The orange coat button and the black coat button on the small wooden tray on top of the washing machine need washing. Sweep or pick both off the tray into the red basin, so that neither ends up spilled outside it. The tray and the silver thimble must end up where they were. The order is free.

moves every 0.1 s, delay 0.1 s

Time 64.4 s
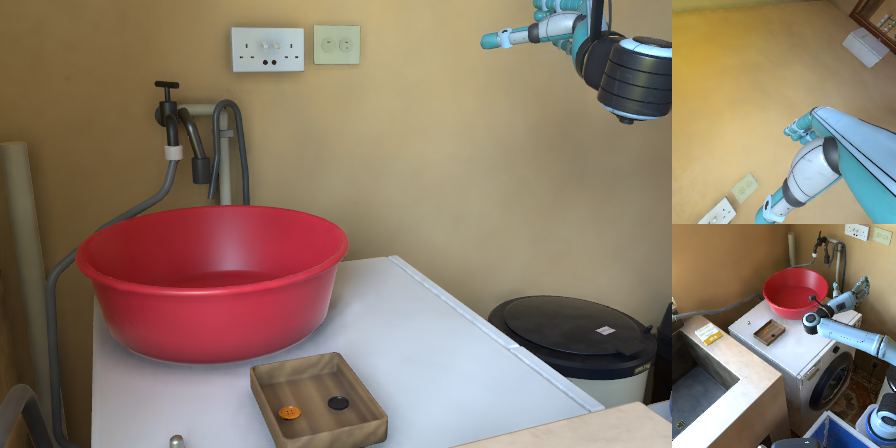C517 R565492486432499573569463563114t518487647i525624648m505625649r485625645l467623622e675515485

hold
Rm500498500
Ri497500500m500477498r500488501l500497501
Ri495500500m500448482r500451492l502474508
Ri494500499m502436454r502430465l507437495
Rm503455450r503442437l509429462
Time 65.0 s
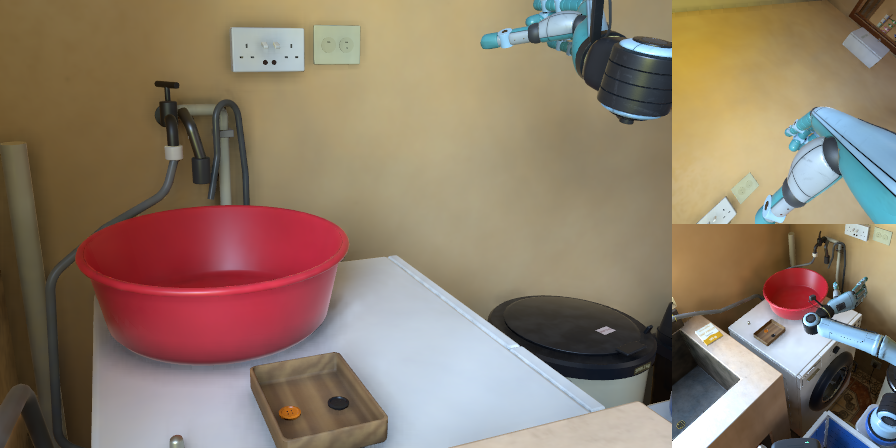C517 R565492486432499573569463563098t518487647i521623648m504583639r485590642l468605629e675515485

Rm502481465r503473449l506455446
Rl501488458
Rm500498492l500500484
Ri499501500m500500494r500501495l500501493
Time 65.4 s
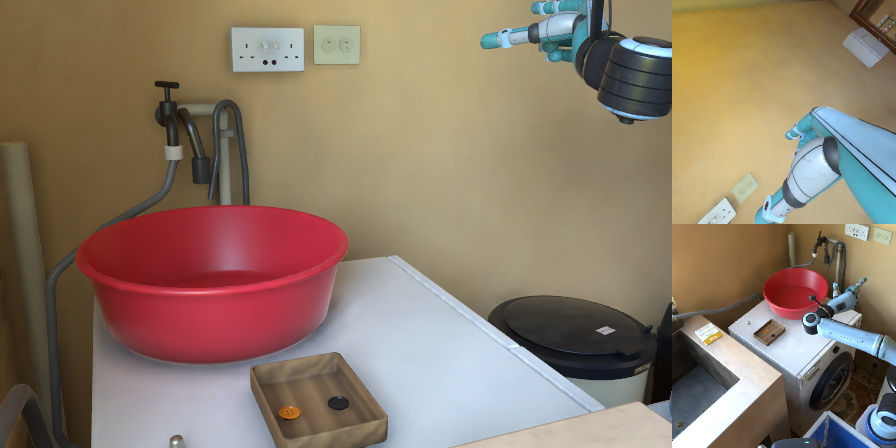C517 R565492486432499573569463563080t518487647i518619649m507552594r488547584l474546576e675515485

R495501495502497497500t500503501i499498500r500501495
R488504487504491493500t500507501i500494500
R478509477508484486500t500510501i500491500
R470513469512477479500t500511500i500490499
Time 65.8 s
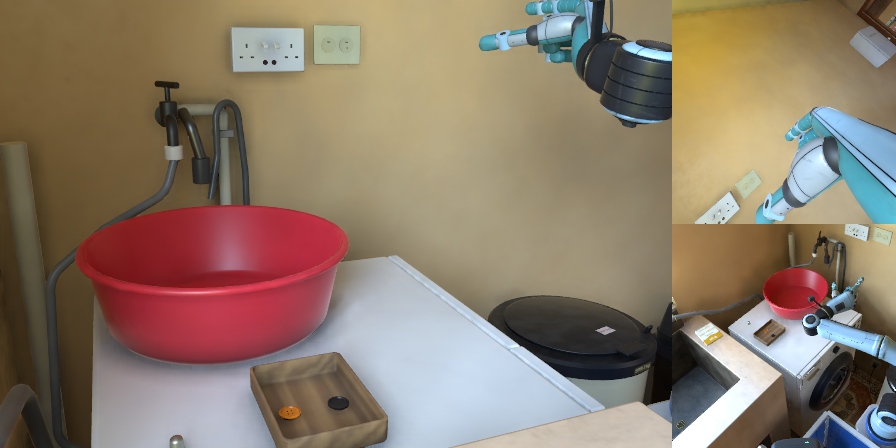C517 R563493483429500570564459565073t518492648i518614650m507552588r488548579l474546571e675515485

R463519463517472473500t500510500i500490500
R460522460521468469500t500510500i500490498
R460526459525466467500t500510499i500490492
R460528460528466466500t500510495i500490486
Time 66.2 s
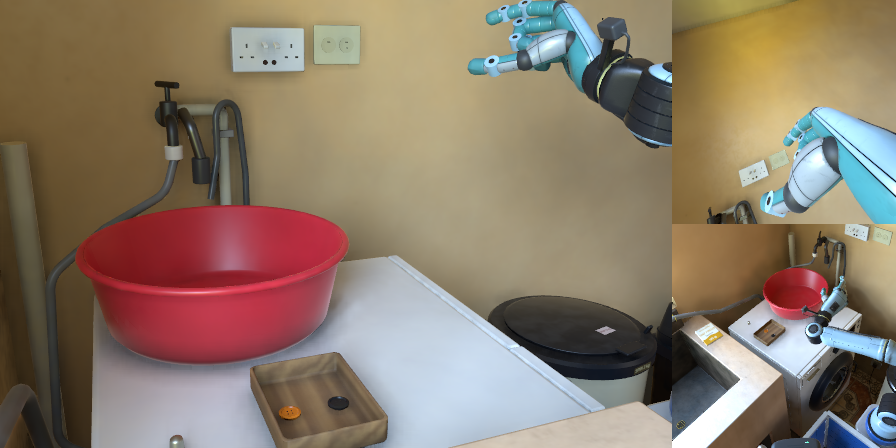C517 R550499471413513547527433569053t518506648i518600648m507552588r488548579l474546571e680514489

R461530461530467466500t500511488i501491483
R462532462532468466500t501510483i502491488e523495509
R463533463533469467500t501508485i501496495e517493504
R464534464534469469500i500497499
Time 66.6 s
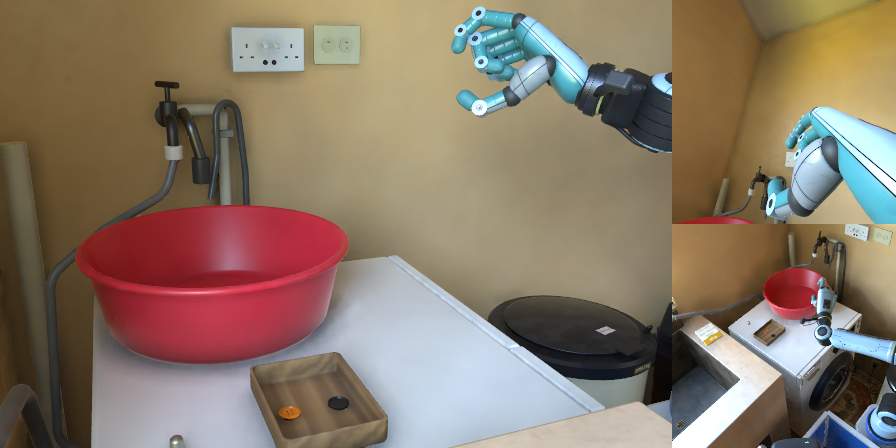C517 R538509459409532526483414547033t519519637i519588630m507552588r488548579l474546571e688512493

R464535465535468471500t500505497i500498500
R465535466535467472500
R469533469533469476500
R474529474527472481500t500499501i501498499
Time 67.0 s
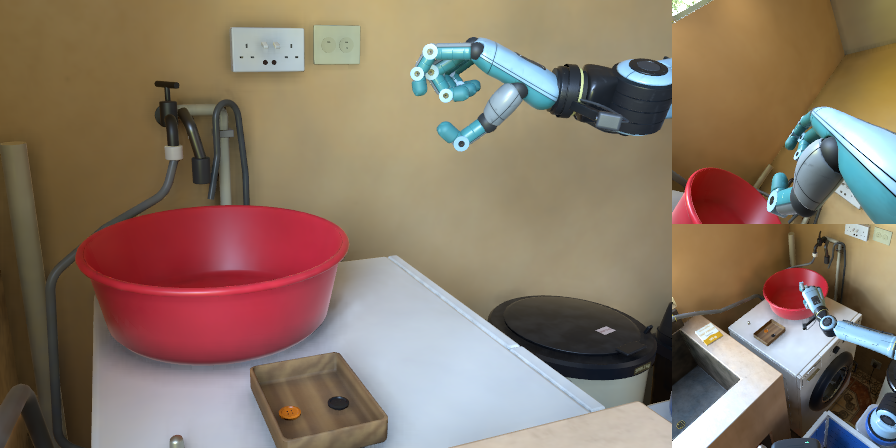C517 R526522445419557512442419494025t519526628i520585629m507552588r488548579l474546571e689508491

R478525478522476485500t500501500i500501500
R480522481519478486500i500501500
R481520483518479488500
R482519484516480489500
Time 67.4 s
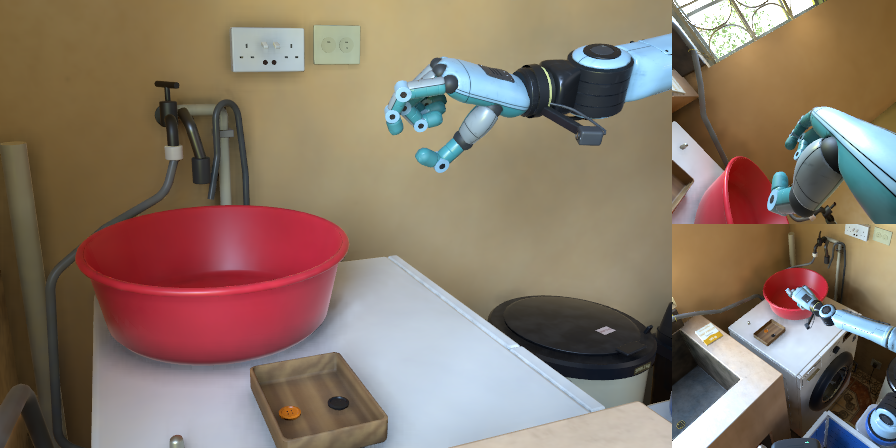C517 R520530438426567509436434461024t519527628i520585629m507552588r488548579l474546571e682499487

R483518485514481491500
R484519485514481491500
R480524482516476489500
R475532477520469487500
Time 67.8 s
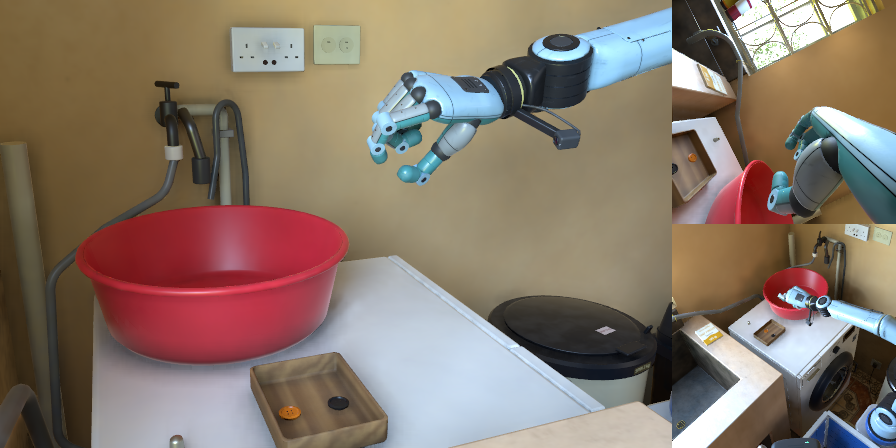C517 R514537433432573506441450437024t519527628i520585629m507552588r488548579l474546571e672490483

R469542473523461485500
R467548471524456484500
R465552471521453485500
R465555470518452486500e395537481
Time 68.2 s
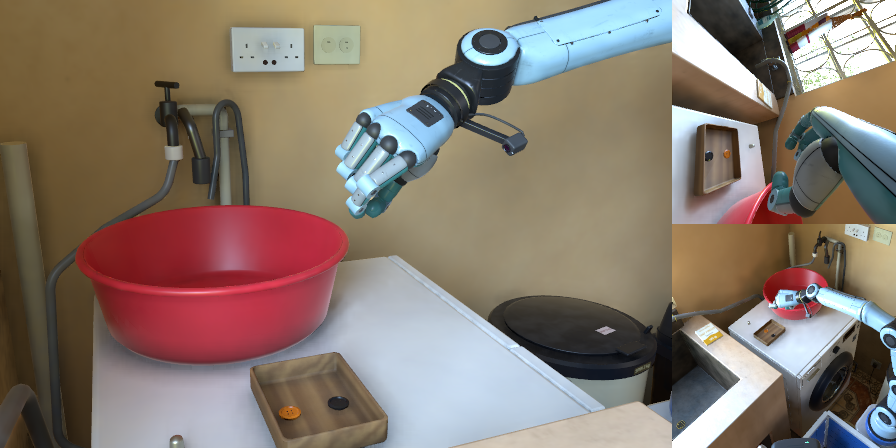C517 R506548424442582501466476409024t519527628i520585629m507552588r488548579l474546571e651489478

R465558470515453487500e394550480
R465561470512456488500e396564478
R468562471509462490500e407569478
R471560474505473492500
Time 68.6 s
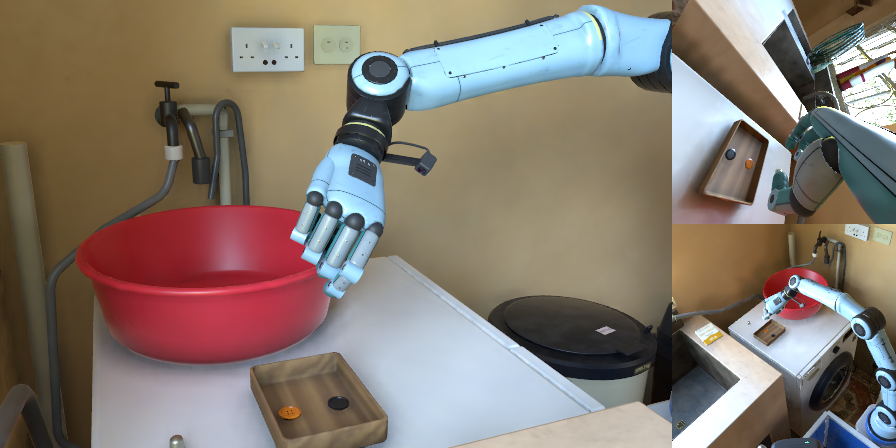C517 R495569412459591490520499402024t519527628i520585629m507552588r488548579l474546571e618502471

R477553478503484494500
R483542483501493495500
R489530488
hold
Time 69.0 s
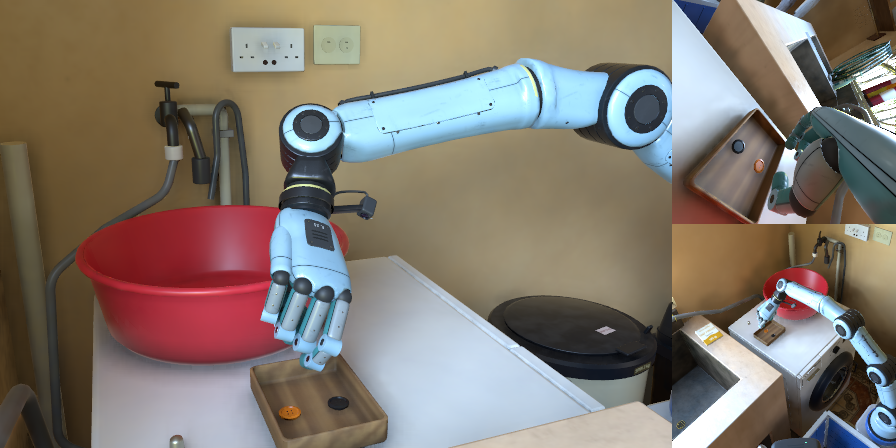C517 R488586405468594487539500408024t519527628i520585629m507552588r488548579l474546571e597519465

hold
R500501499
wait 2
R499506500
R498513499
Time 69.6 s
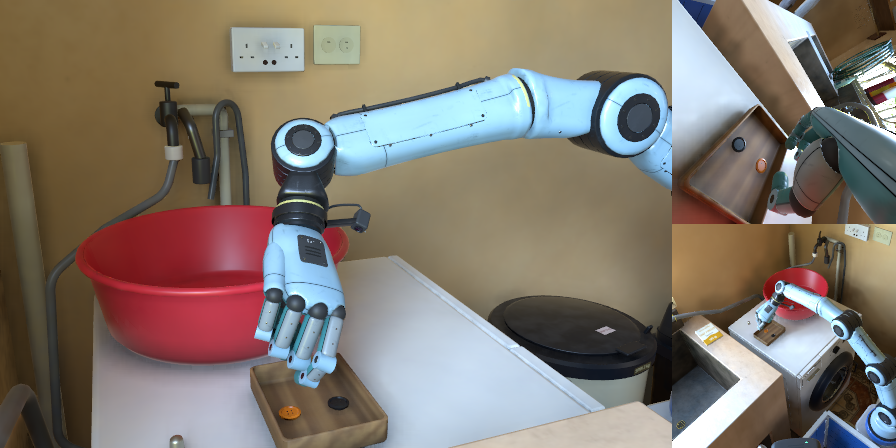C517 R487589404469594487539500408024t519527628i520585629m507552588r488548579l474546571e594522464

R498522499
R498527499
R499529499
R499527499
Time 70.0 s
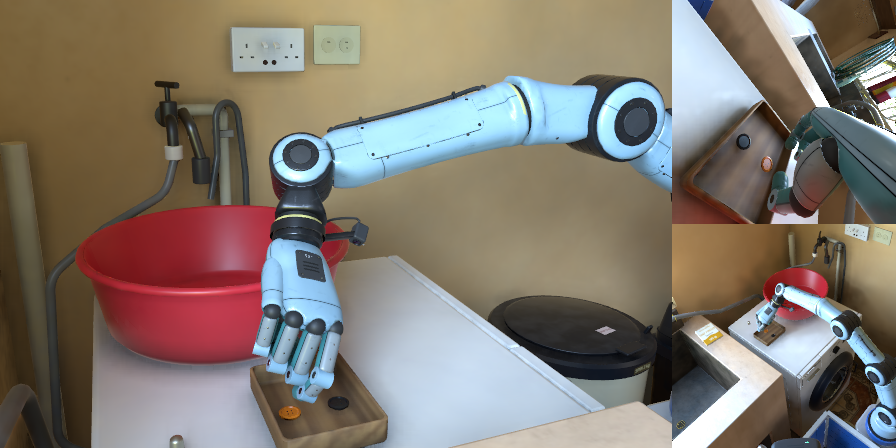C517 R486595404469594487539500408024t519527628i520585629m507552588r488548579l474546571e593524464

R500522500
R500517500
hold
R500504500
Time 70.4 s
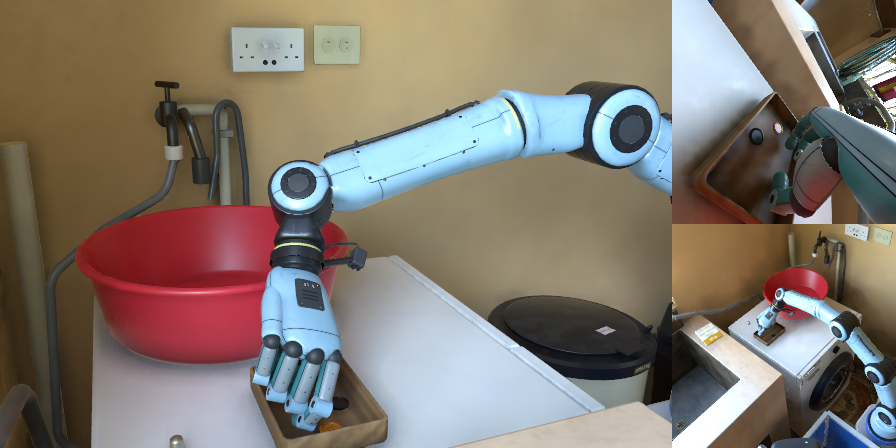C517 R486603403469594486539500408024t519527628i520585629m507552588r488548579l474546571e592526463

hold
hold
R501491500i500500501
R503479500
R509466500
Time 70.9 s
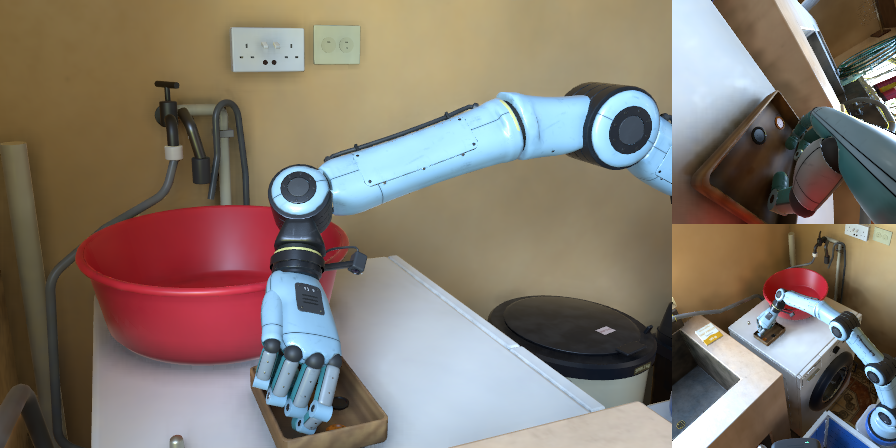C517 R486603403469594486539500408024t519527628i520585629m507552588r488548579l474546571e592526463

R516460499
R523468499
R524478499
R518490500
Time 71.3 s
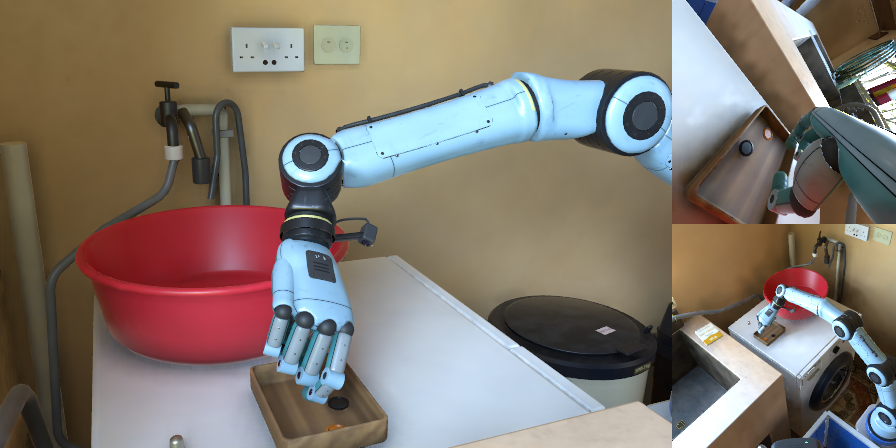C517 R490592403468594486539500408024t519527628i520585630m507552588r488548579l474546571e597520464

R510496500
R504498500
hold
hold
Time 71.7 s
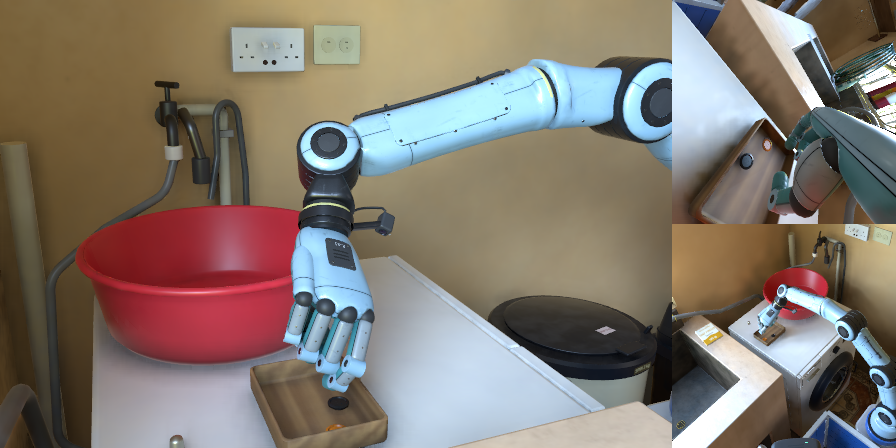C517 R495590403468594487539500408024t519527628i520585630m507552588r488548579l474546571e601517465

hold
Rt505502501i499504502m500500501
Rt531518503i499524508m500499518r500499506l501500501
Rt553541495i501549507m497534554r498511541l500500517
Rt553561478i508569490m497597552r493561564l491527548
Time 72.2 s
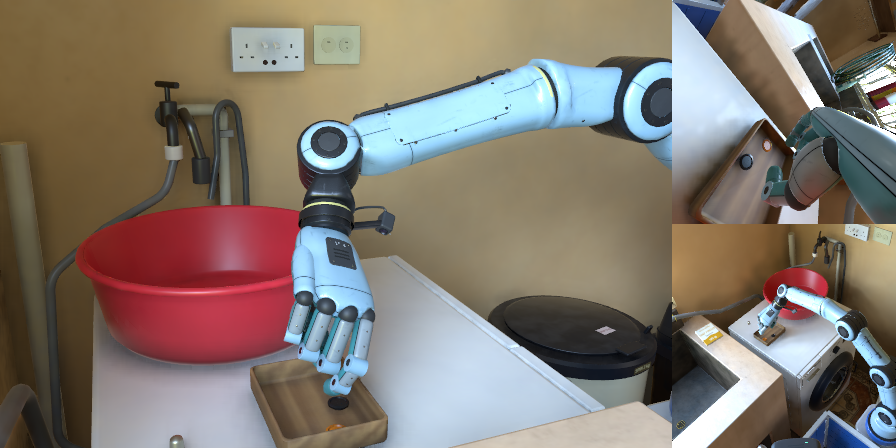C517 R495589403468594487539500408023t529531631i519593634m507551593r488548580l475546571e601517465

Rt526570463i511554482m499621515r491613536l479576543
Rt496558463i510528485m501589482r494604499l478591514
Rt483535477i506511490l485566486
Rt490512491i501500500m500506494l496524486
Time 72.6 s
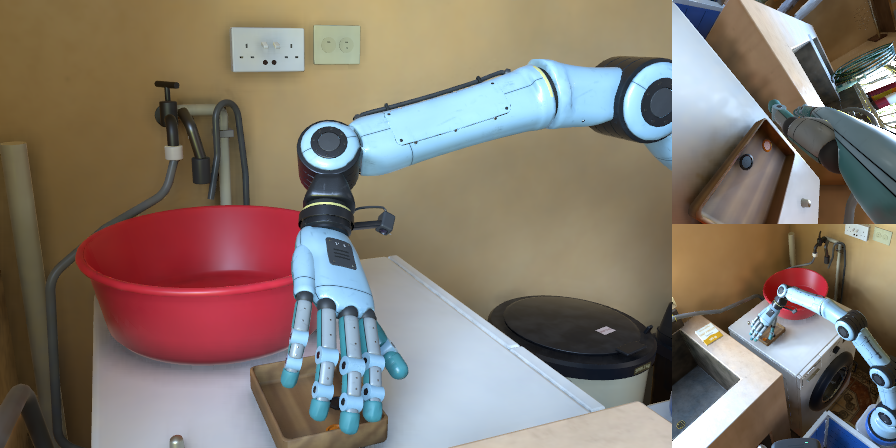C517 R495589403469594487539500408036t577615592i530665622m505673631r480658629l454628617e601517465

Rt496494506i493475520m499476514r500492505l499504497
Rt494475515i489435533m499420518r502446520l502480511
Rt481459515i491406525m502387479r506397495l513431510
Rt467449503i497420507m503410449r508401451l520411474
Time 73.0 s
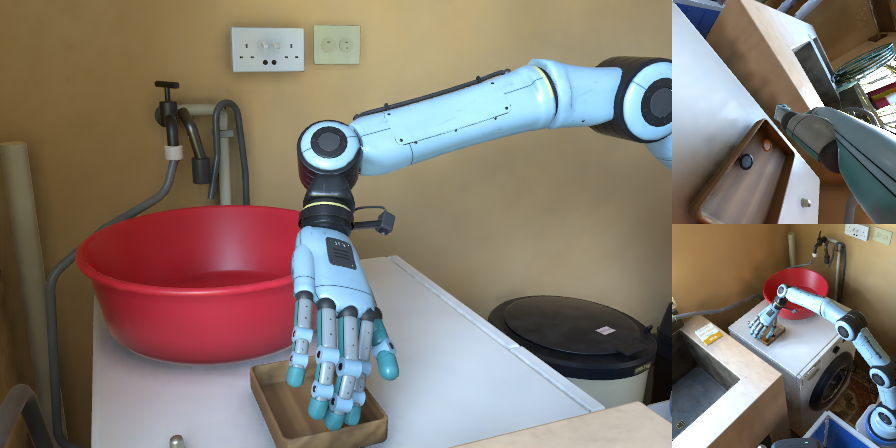C517 R495589403468594487539500408000t565606601i521622649m503618649r481628641l453626617e601517465

Rt467456493m504459450r506444442l516435455
Rt476471492i501484496l510478456
Ri500496499m500498492r500498490l504498481
Rt493498497m500500494r500500493l502500493
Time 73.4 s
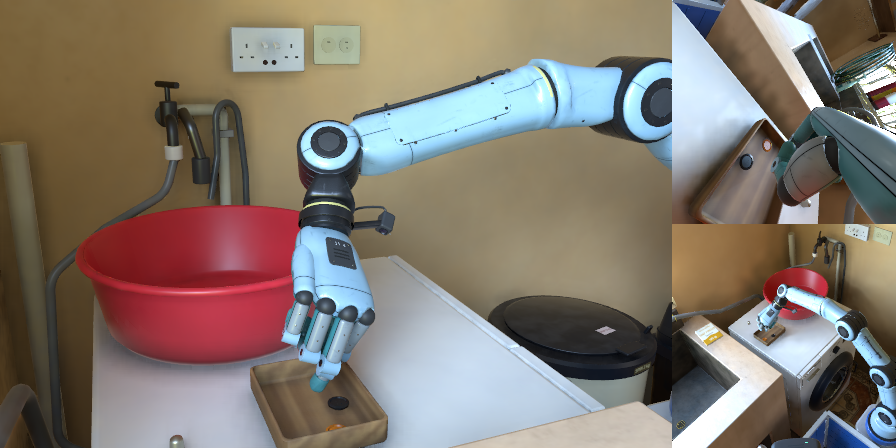C517 R495589403468594486539500408000t533556600i520559649m507552595r488548586l472546578e601517465

R501500499500502500500t498499498
R502499496498505499500t499499499
R504499494497510499500
R505499493495515498500
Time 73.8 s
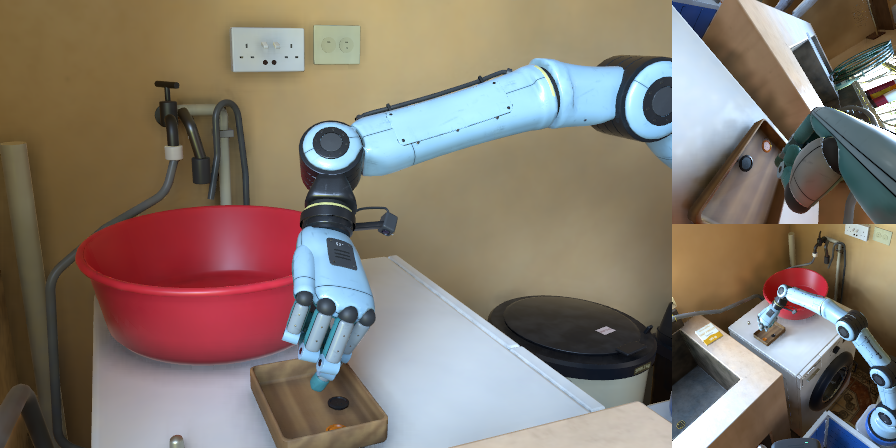C517 R495589403469594487536499407000t526552596i520557648m507552589r488548579l474546571e601517465

R505499493494518498500
R505499493493520497500
R505499493492521497500
R505499493492522497500
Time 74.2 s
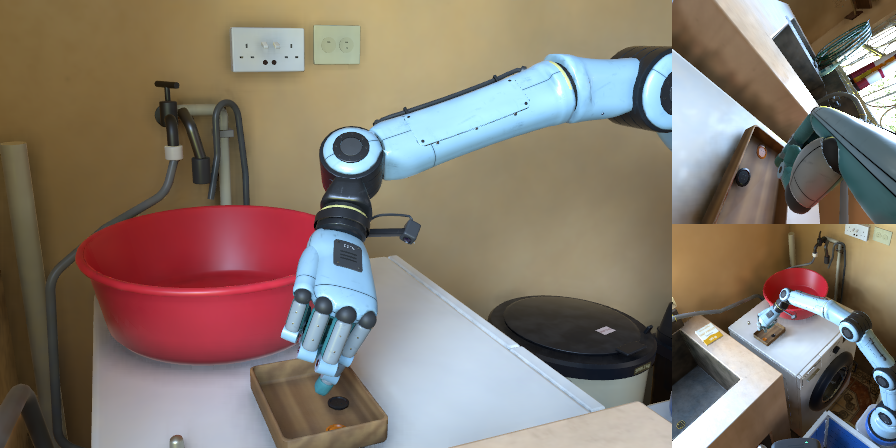C517 R496589400469594487517492402000t525552596i520557648m507552589r488548579l474546571e607514466

R505500494491522497500
R505500494491521497500
R505501494490521497500
R505501493490521497500
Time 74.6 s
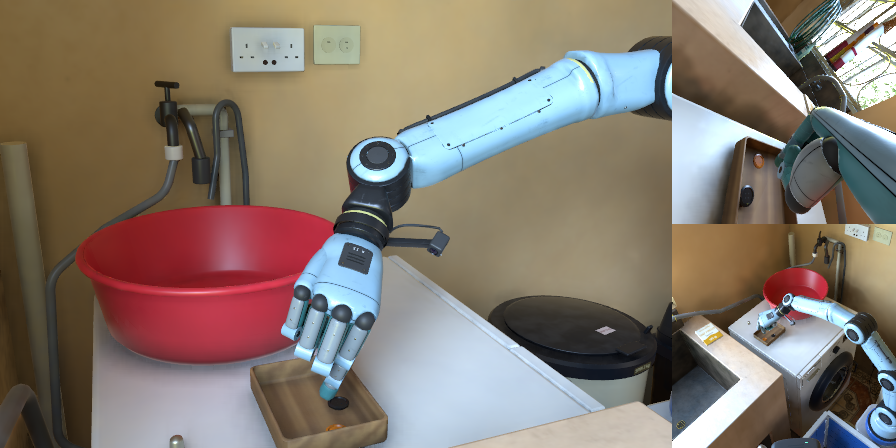C517 R498589398469594485492482402000t525552596i520557648m507552589r488548579l474546571e614510466

R506503493489520497500
R507506492489518496500
R506512493491514497500
R504519495
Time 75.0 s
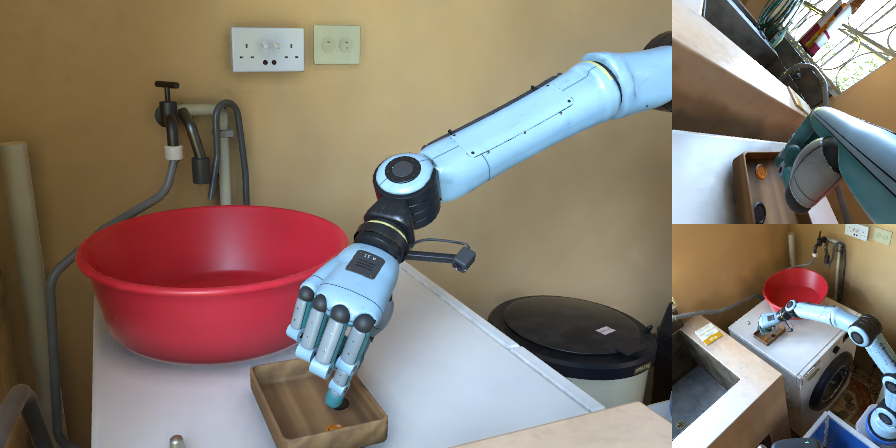C517 R500590396470593481472473408000t525552596i520557648m507552589r488548579l474546571e620508467

R502523498
R500521501500502500500
R499515502
hold
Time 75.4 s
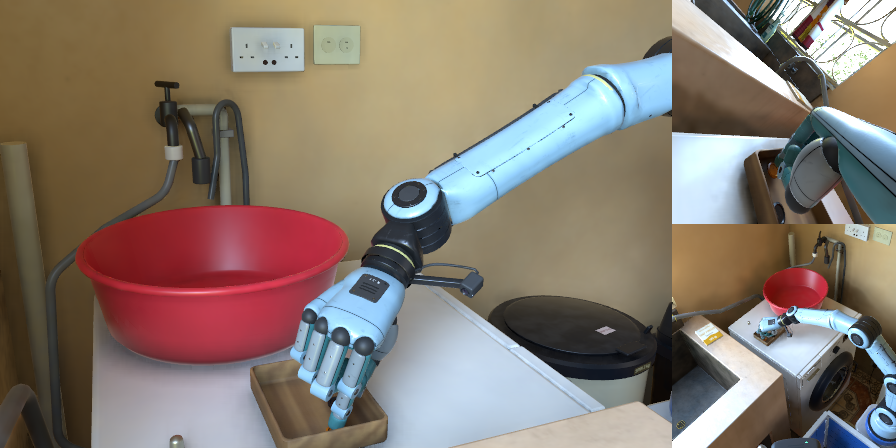C517 R501597395470593480465469412000t525552596i520557648m507552589r488548579l474546571e620510466

hold
hold
R497502504
R493502509
R489502515
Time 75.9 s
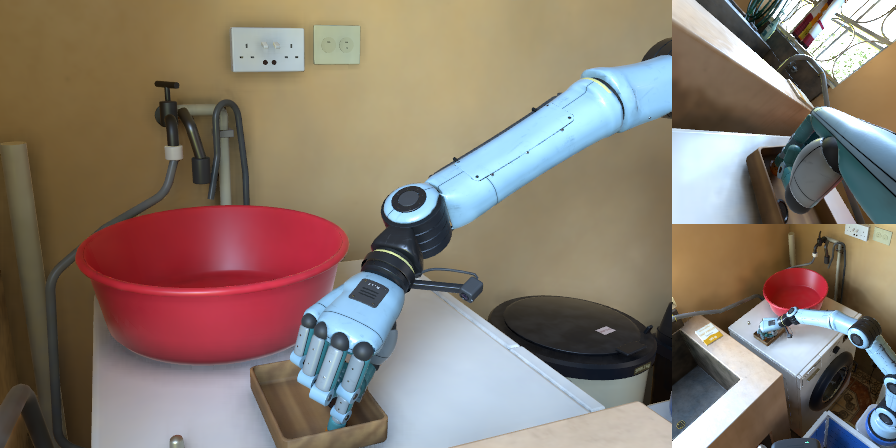C517 R500598395470593480464469412000t525552596i520557648m507552589r488548579l474546571e620511466

R486502518
R485502519
R485502520500499500500
R486502518i500499500
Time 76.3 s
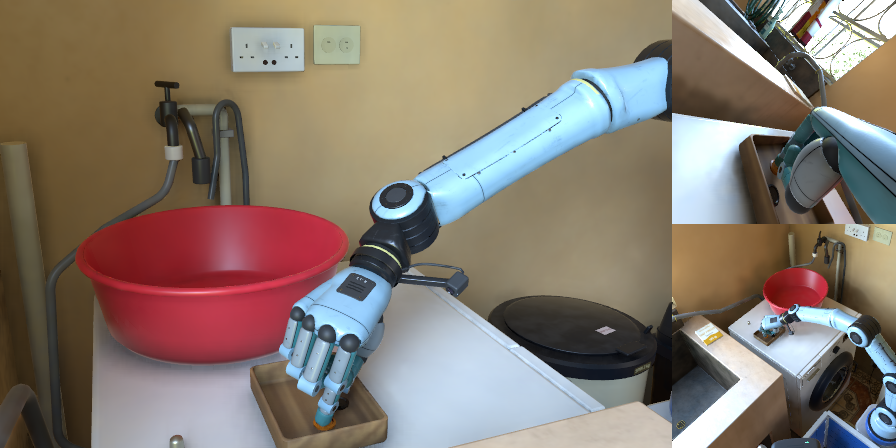C517 R497598399470593480464469412000t525552596i520558648m507552589r488548579l474546571e617512468

R488502516500500500500i500498499
R492502511
R496500506
R498495502502498501500
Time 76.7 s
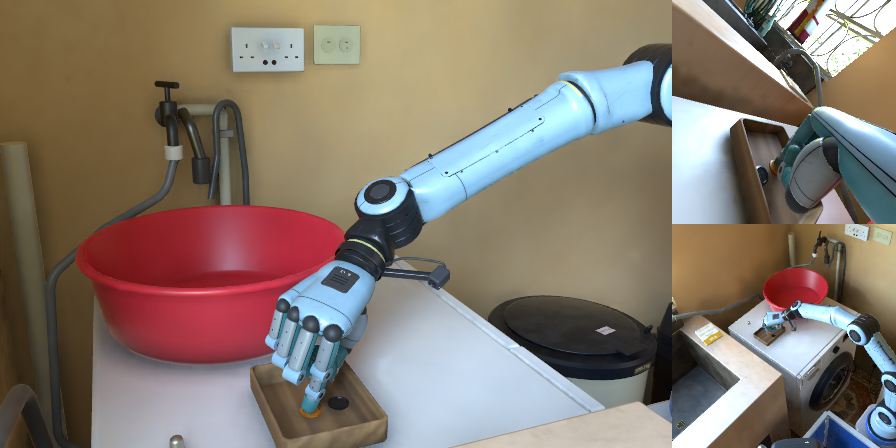C517 R492598405470593479464469412000t525552596i521555647m507552589r488548579l474546571e615513470

R499490500503495501500
R500487499506490502500
R500488499508485503500
R500490499509482503500
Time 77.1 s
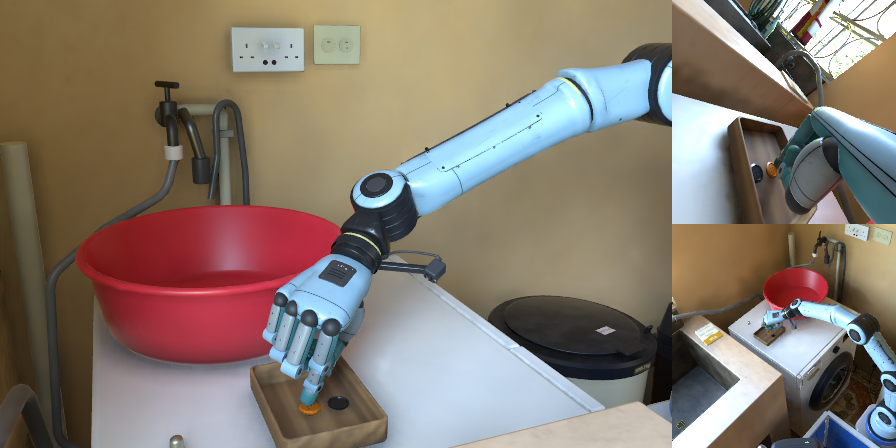C517 R492596406469593481469471410000t525552596i521554647m507552589r488548579l474546571e614512470

R500492499510480504500
R500492499510479503500
R500493499510479503500
R500493499509478503500
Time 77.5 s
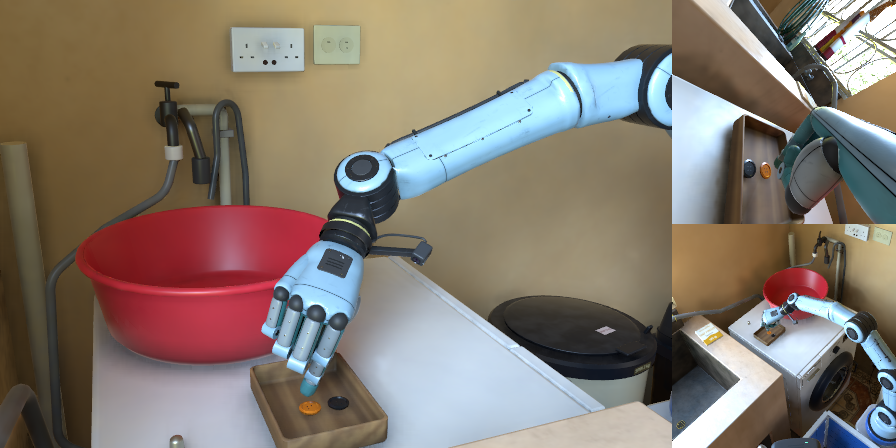C517 R492593406469594484490480403000t525552596i521554647m507552589r488548579l474546571e610513469

R500493499508478503500
R500493499508478503500
R500493499508478503500
R500493499507479503500
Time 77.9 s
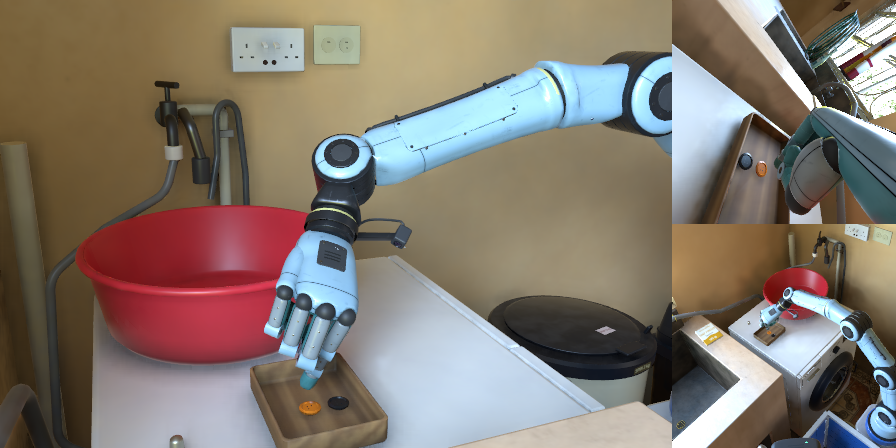C517 R492591405469594486512489401000t525552596i521554647m507552589r488548579l474546571e604516468

R499493499506480502500
R499493499505483502500
R499494498504486501500
hold
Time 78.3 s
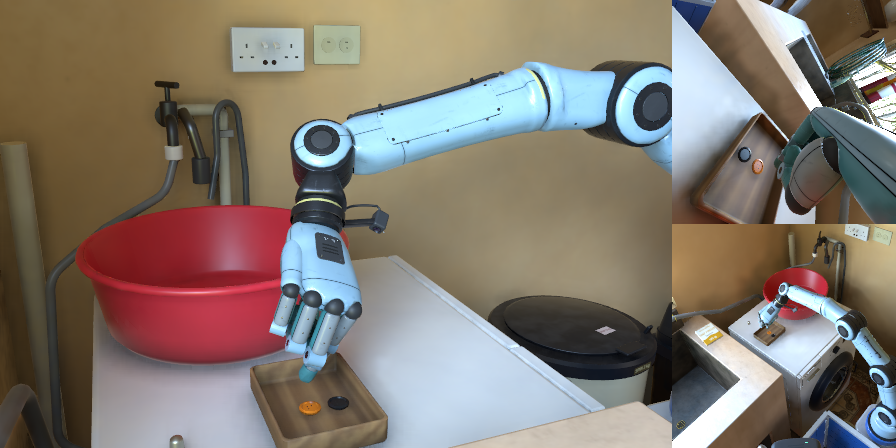C517 R492588405469594485537498407000t525552596i521554647m507552589r488548579l474546571e599519466

R500498499501496500500
hold
hold
hold
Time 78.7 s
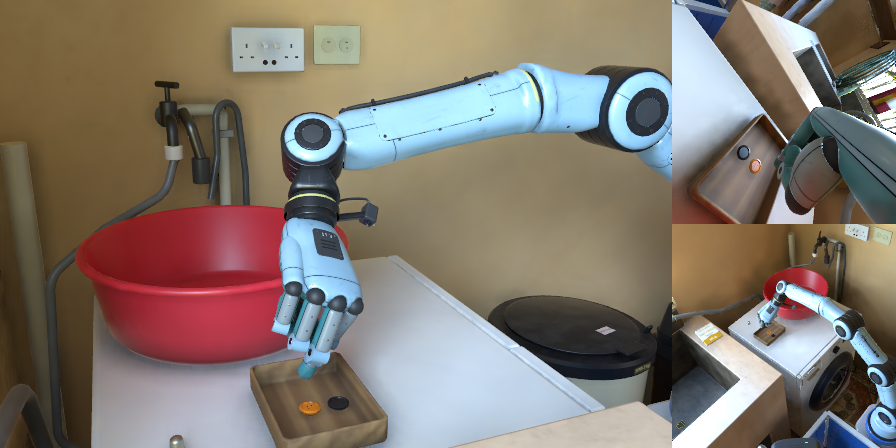C517 R491587405469594485544500410000t525552596i521554647m507552589r488548579l474546571e597520465

Rt500501502i499506502
Rt499499520i497522506
Rt496480545i496544506
Rt493447548i497555501
Rt495442529i500549495l501501500
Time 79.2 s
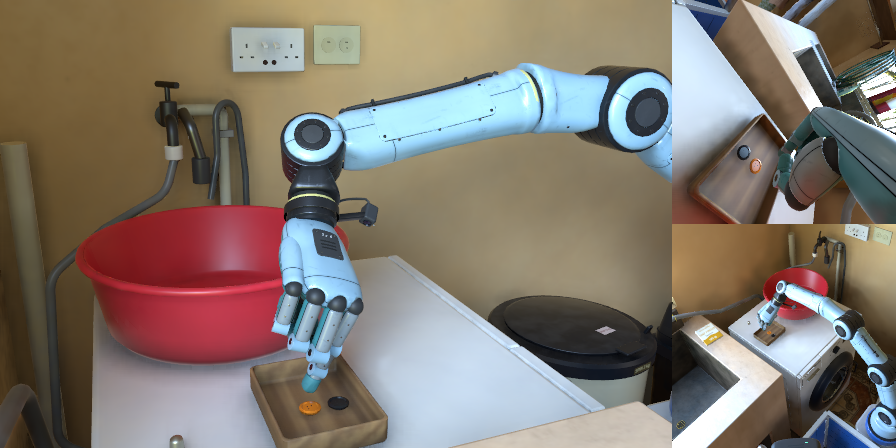C517 R491587405469594485544500410008t523543631i517586653m507552589r488548579l474546571e597520465

Rt497457506
Rt499481498
Rt499492498
hold
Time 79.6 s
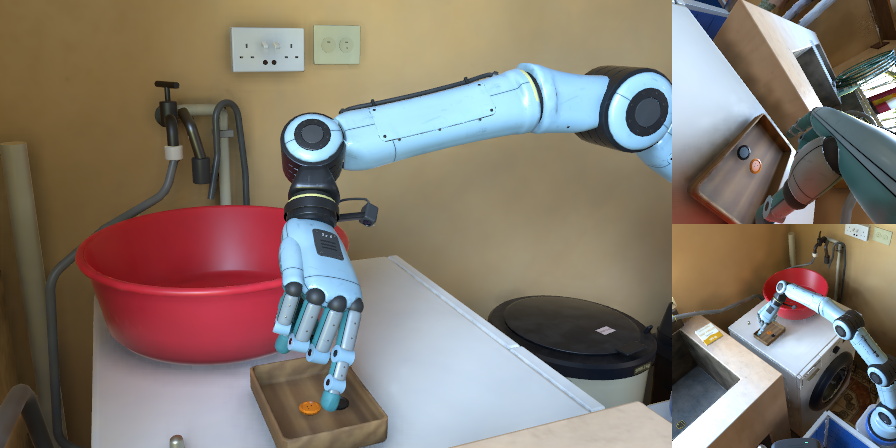C517 R491587405469594485544500410080t518490648i518624648m507552589r488548579l475547571e597520465

hold
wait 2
R501504502t501506502i500491502
R501507504t501509502i500487502
R501507504t500511501i500486501
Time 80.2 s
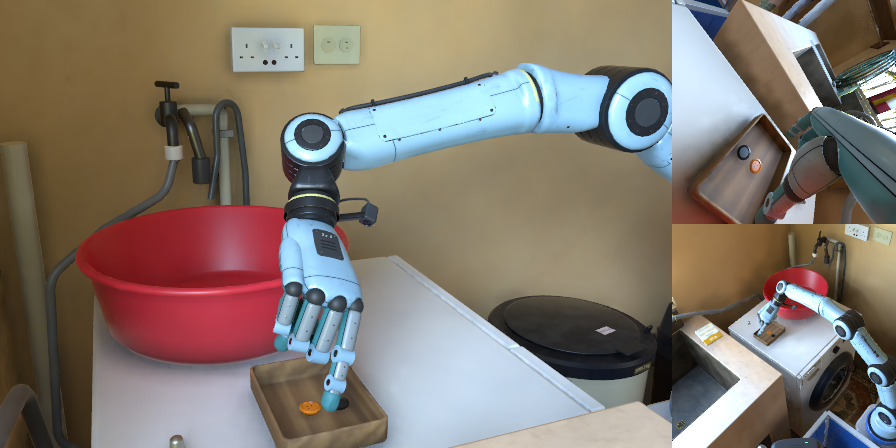C517 R492588405469594485544500410081t518488647i518622648m507552589r488548579l475547571e597520465

Rt500509500i500489500
Ri500490500
Ri500490495
Rt500488498i500489489
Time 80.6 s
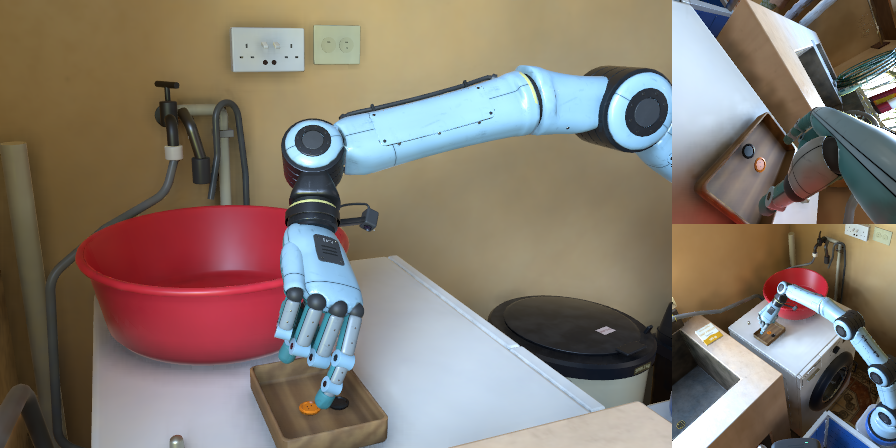C517 R492589406469594485544500410061t518500650i518606649m507552589r488548579l475547571e597520465

Ri500490484
Ri501491485
Rt500502500i501495495
Rt500515502i500496503m500500498r500500498l500500498
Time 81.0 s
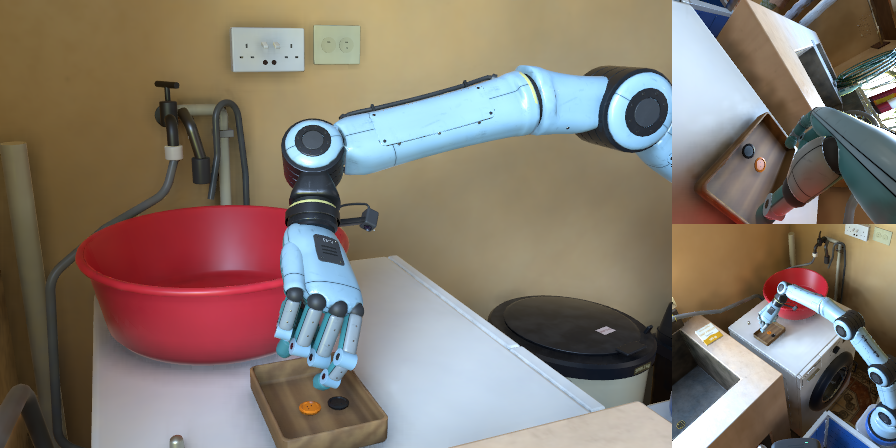C517 R492589406469594485544500410063t518490648i518591635m507552589r488548579l475547571e597520465

Rt499502500i500500498m500500499r501500500l500500499
Rt500501499i501499496m500500501
Rt500500499m500500501r500500501l501500501
Rt500507500i500498500
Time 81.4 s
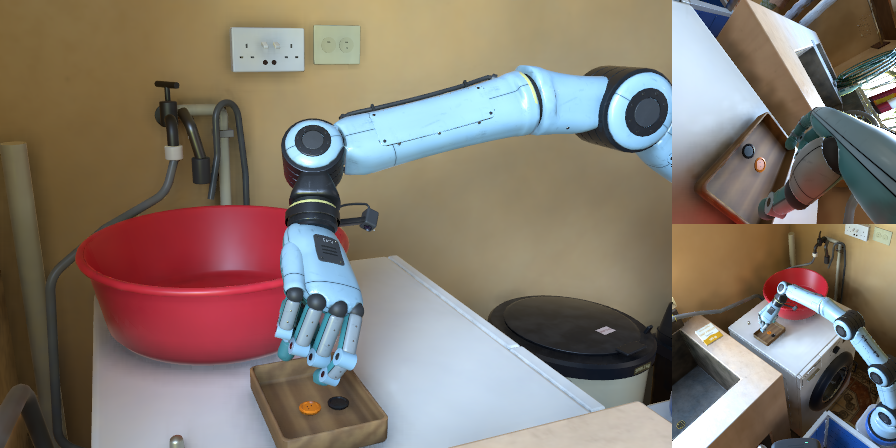C517 R492589406469594485544500410054t518497649i519587631m507552587r488548578l474547570e597520465

Rt500510500i500498500
Rt500509500
Rt500508500
Rt500507498
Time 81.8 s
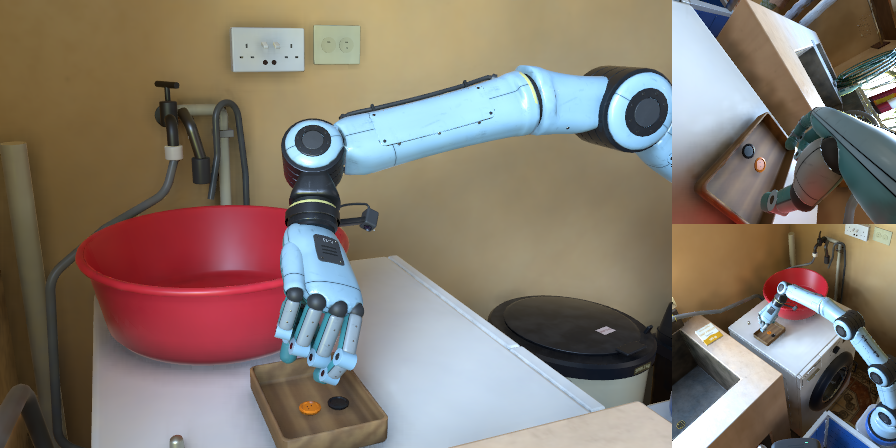C517 R492589406469594485544500410045t518505648i520585629m507552588r488548579l475547571e597520465

Rt500509491
Rt501511484
Rt501511483
Rt500510490i500498499
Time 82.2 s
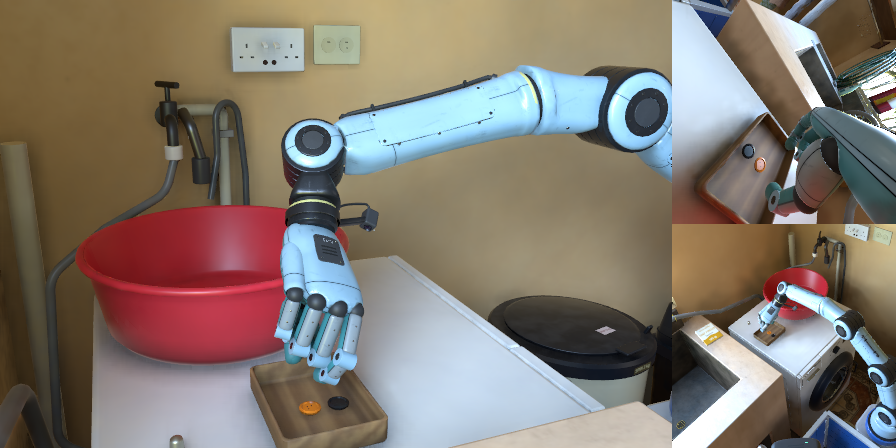C517 R492589406469594485544500410033t519518640i520585629m507552588r488548579l475547571e597520465

Rt500510501i502489496m500500497r500501497l500500498
Rt499496502i500501500m500501500r500501500l500499500
Rt500498497m500500501l500500501
Rt501498495i499506502r500500501l500500501
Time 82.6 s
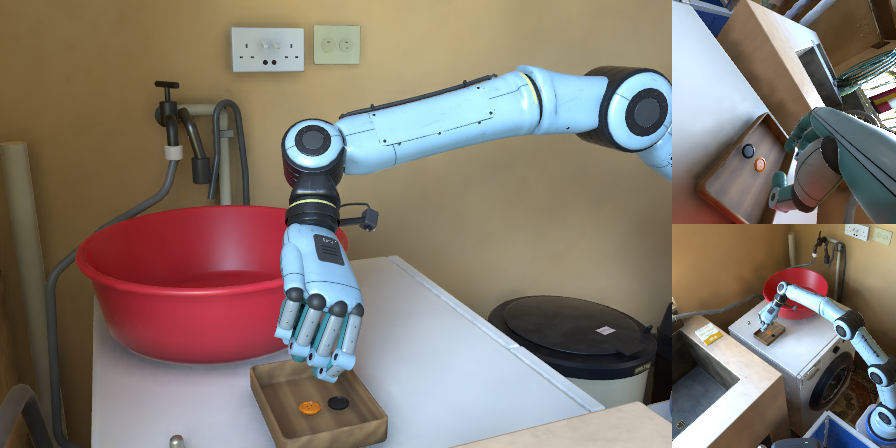C517 R492589406469594485544500410020t519528633i521579627m507552587r488548577l475546570e597520465

Rt501502497
R500503500t501502499
R500509500
R500517501
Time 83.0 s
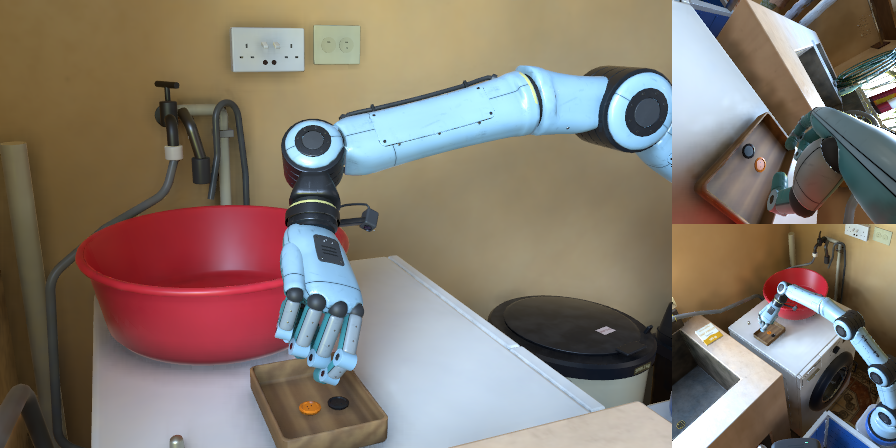C517 R492590406469594485544500410024t520526628i520585629m507552589r488548578l474546571e597520465

R500524501
R500527501
R500527500
R500523500
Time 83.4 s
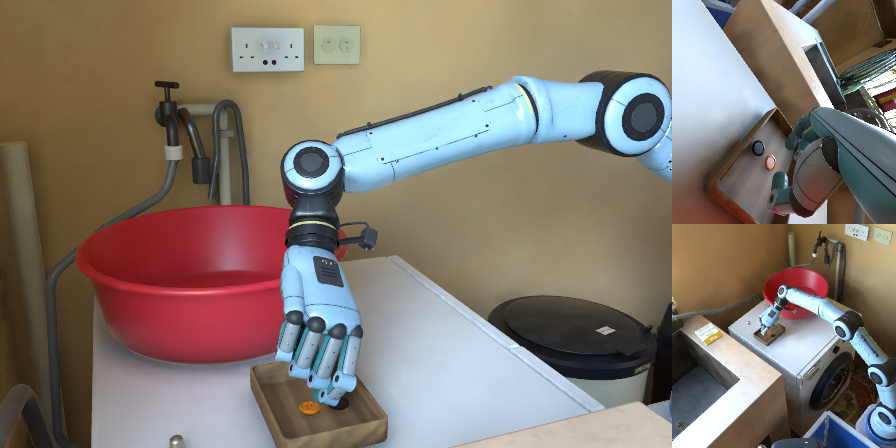C517 R492597406469594485544500410024t520527628i520585629m507552589r488548578l474546571e596522465

R501518500
R501513500
hold
hold
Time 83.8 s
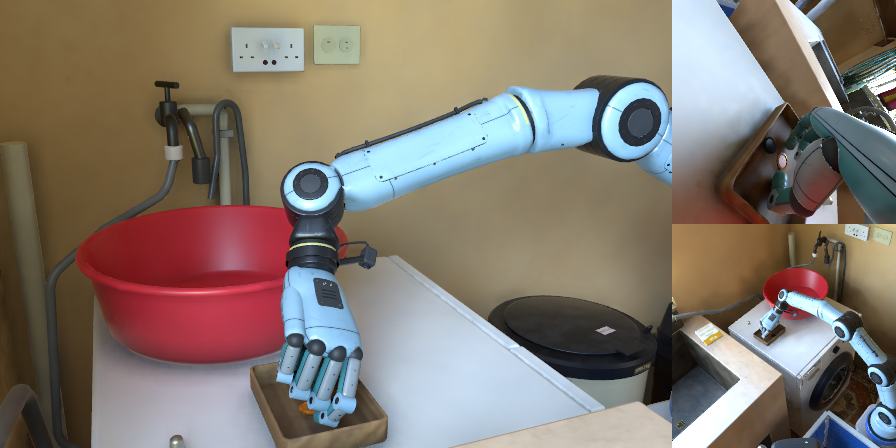C517 R492603406469594485544500410024t520527628i520585629m507552589r488548578l474546571e595524465

hold
R500502500t500503500i500497501
Rt500505500i500496501
Ri500496500
Ri501495500
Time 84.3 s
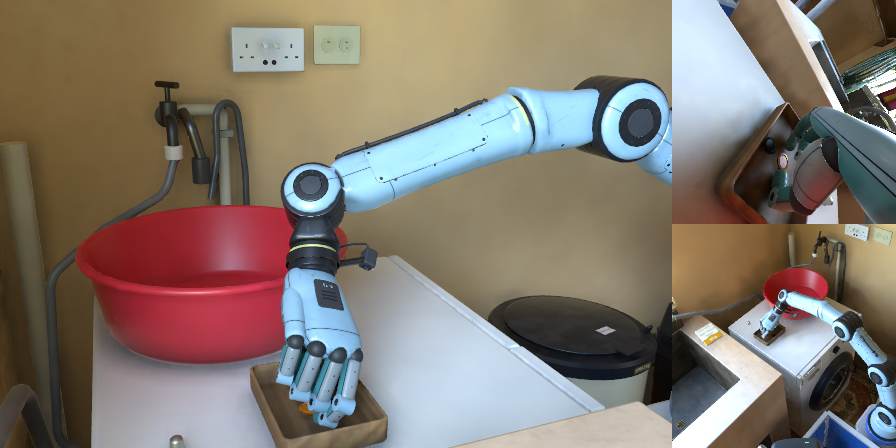C517 R492603406469594485544500410019t520530628i520582629m507552589r488548578l474546571e595524465

Rt501502500i501495500
hold
Rt500502500i500496501
Rt500502500i500496501
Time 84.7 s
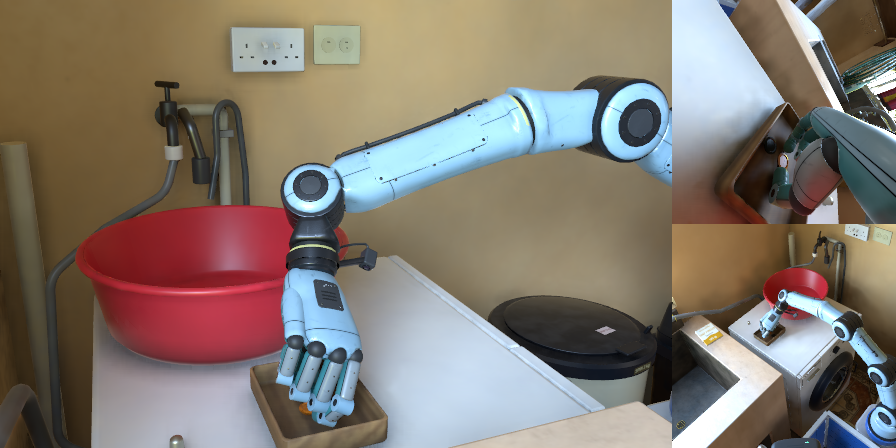C517 R492603406469594485544500410014t521533628i521578629m507552589r488548578l474546571e595524465

Rt500503500i500496501
Rt500503500i500495500
Rt500503500
Rt500501500i500498500
